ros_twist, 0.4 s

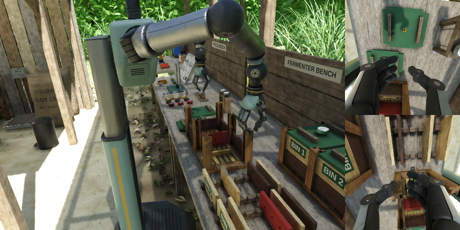R 492 -266 233, -6 -2 -100, -99 -10 6, 22, tips 0 -21 145, 23 19 146, 0 19 146, -23 19 146. L 404 433 219, 0 1 -100, 99 10 0, 24, tips 0 22 145, 23 -20 147, 0 -20 147, -23 -20 147. Base. Camera 152 -1165 690, 2 93 -38, 99 -6 -8

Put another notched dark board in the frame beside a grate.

right_twist: {linear: {x: 0.001, y: -0.132, z: -0.168}, angular: {x: 0.00, y: -0.01, z: 0.00}}
right_gripper: {position: 0.021}
right_thumb: {thumb_x: 0.000, thumb_y: 0.000, thumb_z: 0.000}
right_index: {index_x: 0.000, index_y: 0.000, index_z: 0.000}
right_middle: {middle_x: 0.000, middle_y: 0.000, middle_z: 0.000}
right_ring: {ring_x: 0.000, ring_y: 0.000, ring_z: 0.000}
left_twist: {linear: {x: 0.000, y: -0.001, z: 0.001}, angular: {x: 0.00, y: 0.00, z: 0.00}}
left_gripper: {position: 0.024}
left_thumb: {thumb_x: 0.000, thumb_y: 0.000, thumb_z: 0.000}
left_index: {index_x: 0.000, index_y: 0.000, index_z: 0.000}
left_middle: {middle_x: 0.000, middle_y: 0.000, middle_z: 0.000}
left_ring: {ring_x: 0.000, ring_y: 0.000, ring_z: 0.000}
cmd_vel: {linear: {x: 0.000, y: 0.000}, angular: {z: 0.000}}
